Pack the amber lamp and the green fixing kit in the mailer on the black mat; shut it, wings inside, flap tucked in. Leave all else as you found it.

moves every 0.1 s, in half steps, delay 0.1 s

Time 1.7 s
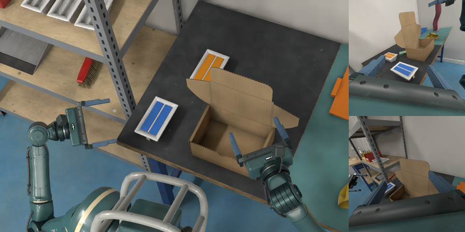C560 R514820426472514595595492529110e564873343 L415857456597514521513544411110e359896386

hold
L505498503504500505500
L515496508510498512500
L533490520526494526500
L553484531542490544500
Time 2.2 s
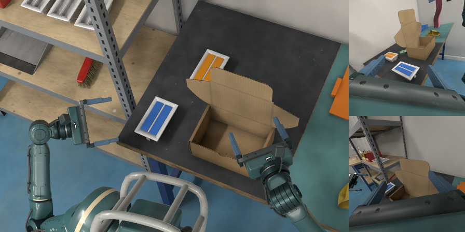C560 R514820426472514595595492529110e564873343 L419856458595521525511552415110e358894389

L564476540558488556500
L560474543567486558500
L556474544572488556500
L553472541575490551500
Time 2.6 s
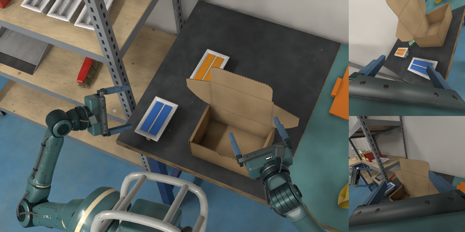C560 R514820426472514595595492529110e564873343 L431851466579540547489584447110e351882401

L552470537580494548500
L551468533583498543500
L551468531584504538500e491460528
L551466527585508536500e494466523
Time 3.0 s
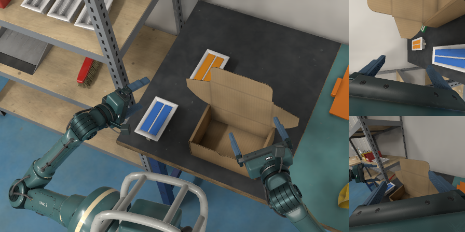C560 R514820426472514595595492529110e564873343 L442845473567528569462592500110e349872409

L552468520587512533500e499478517
L549470517588516531500e501490510
L544474516590518530500
L539476514590520530500
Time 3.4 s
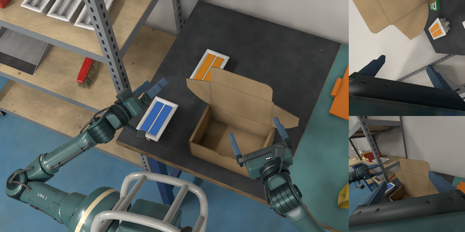C560 R514820426472514595595492529110e564873343 L452838477572498570447563557110e349868412

L534480511590520530500
L527486507589520528500
L521490502587520529500
L518492499587520529500
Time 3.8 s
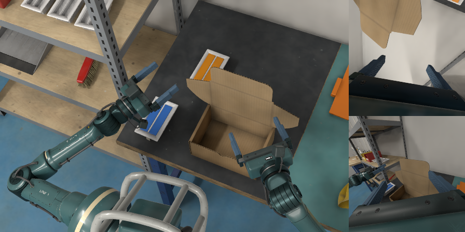C560 R514820426472514595595492529110e564873343 L458835479583475549450503587110e350868415

L515494494587522529500
L510500491587524529500
L509502487586524531500
L506504486586524531500
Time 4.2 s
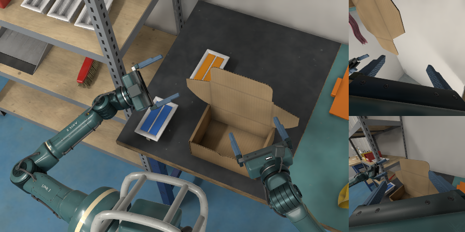C560 R514820426472514595595492529110e564873343 L461834478595472516470441575110e353865420

L504506486585524534500e519472536
L502508487584524538500
L499510490583522543500
L494510495582518545500
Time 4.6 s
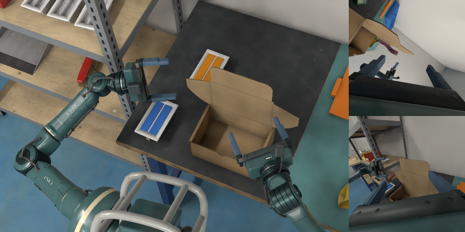C560 R514820426472514595595492529110e564873343 L462836475599497489500404527110e357857428

L488510503579514550500
L482510511576510555500
L475510520572502556500
L470508525572496556500
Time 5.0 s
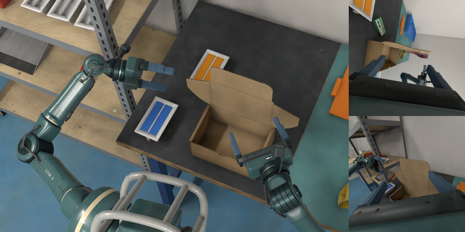C560 R514820426472514595595492529110e564873343 L458839477591540492536411472110e361850433

L463504531571490557500
L460500534570486555500
L461496532566484548500
L462494528562484542500
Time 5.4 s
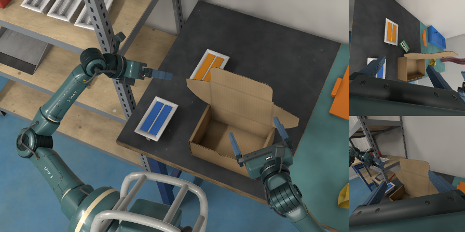C560 R514820426472514595595492529110e564873343 L451839483569567527567454441110e361845434

L471494521549488532500
L481496514533492520500
L492498507517496510500
hold
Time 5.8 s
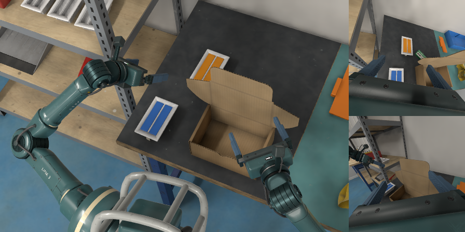C560 R514820426472514595595492529110e564873343 L446838487556567549576482438110e359843433

L500500500
hold
hold
B505501496
B517503487
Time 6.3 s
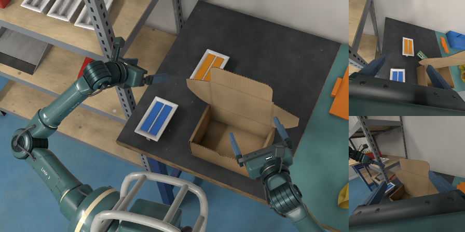C560 R514820426472514595595492529110e564873343 L447838487556567549576483437110e359843433

B533506475
B547508464
B555509458
B555508458
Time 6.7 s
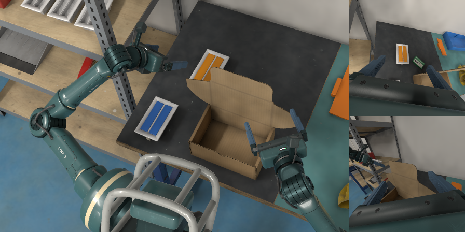C560 R530820435481514597598492520110e573873348 L469838502560567544570483431110e377843457

B548507463
B535506473
B518503485
hold
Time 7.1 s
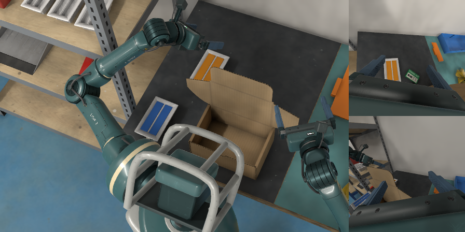C560 R547820443489514598599492512110e581873352 L491839515563567539564483425110e395843477

hold
hold
hold
hold
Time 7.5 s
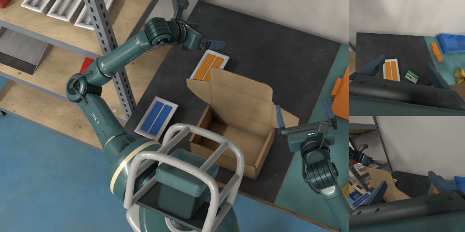C560 R546820442489514598599492512110e581873352 L490838514564567539564483425110e395843476

hold
L498514501499498503500
L497532504497494508500
L495562507493486517500
L494588510488480526500
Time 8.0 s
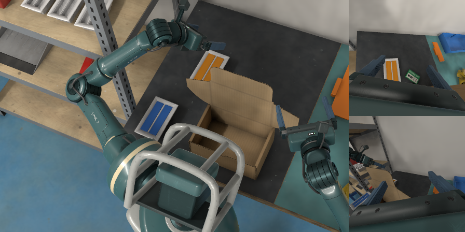C560 R546820442489514598599492512110e581873352 L490842514560570540567484427110e395844476

L492602511483476533500
L491602509479474535500
L491598509478474533500
L493590508479476530500
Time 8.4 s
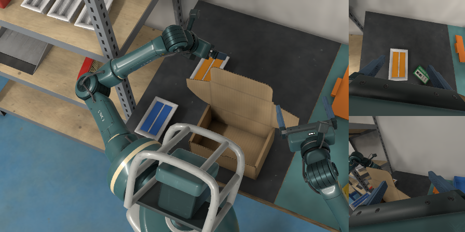C560 R546820442490514598599492512110e581873352 L488863516535586538581493441110e404849480

L496574506483482524500
L498554505486488516500
L499530503491494509500
L499512503
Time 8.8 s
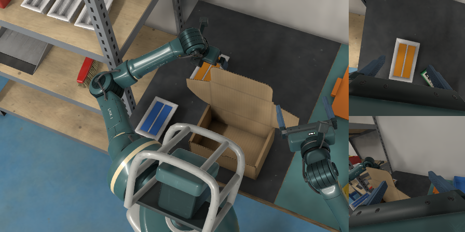C560 R546820442490514598599492512110e581873352 L487877518517594530588499452110e411853482

hold
L500500500
hold
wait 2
L501510502
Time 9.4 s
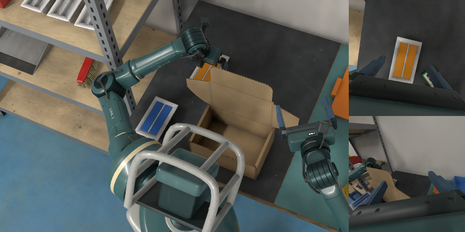C560 R546820442489514598599492512110e581873352 L487878518517594530588500452110e411853482

L503524505
L504542509
L505554511500502500500
L505554511
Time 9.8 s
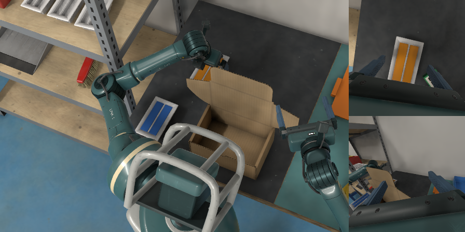C560 R546820442489514598599492512110e581873352 L488885519517594530587500451110e410855482

L505544511500500500463
L504530507
L502518504
hold
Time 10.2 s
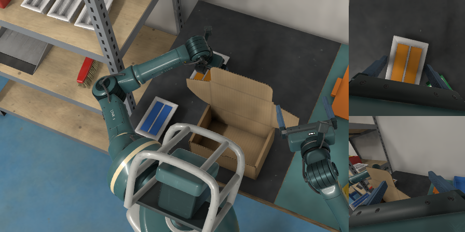C560 R546820442489514598599492512110e581873352 L489892521517594530587500451091e410857481

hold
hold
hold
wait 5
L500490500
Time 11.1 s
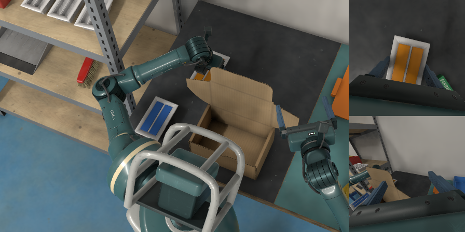C560 R546820442489514598599492512110e581873352 L489893521517594530587500451083e410857481

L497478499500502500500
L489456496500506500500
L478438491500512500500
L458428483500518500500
